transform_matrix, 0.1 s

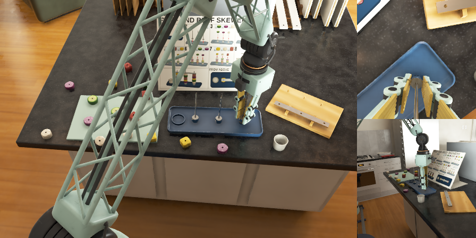R 640 -415 50, -1 0 -100, -73 -69 0, 25. Camera -220 -251 1018, 65 6 -76, 9 -100 -1
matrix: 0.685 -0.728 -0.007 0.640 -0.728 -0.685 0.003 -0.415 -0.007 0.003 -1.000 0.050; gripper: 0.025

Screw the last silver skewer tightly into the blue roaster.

matrix: 0.685 -0.729 0.000 0.640 -0.729 -0.685 0.001 -0.414 -0.001 -0.001 -1.000 0.046; gripper: 0.000
